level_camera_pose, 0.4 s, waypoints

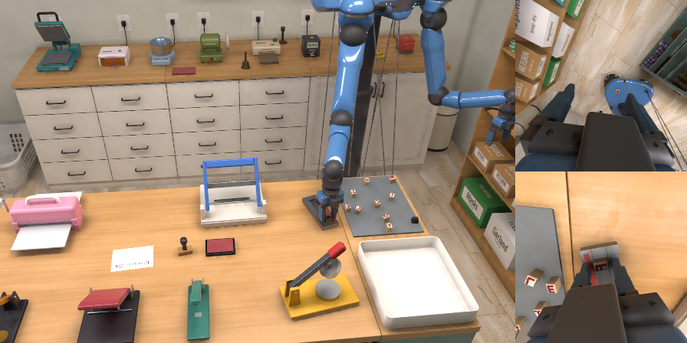R 275 1225 1350, 0 100 0, -93 0 -36, 42. L 1107 1165 1806, 0 100 0, -90 0 -44, 94. Base. Camera 1266, 0 60 80, 100 0 0
R569806587500600500407500464042 L777791702500600500410500456094 B500500500

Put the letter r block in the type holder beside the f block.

R570800589499600499406499465042
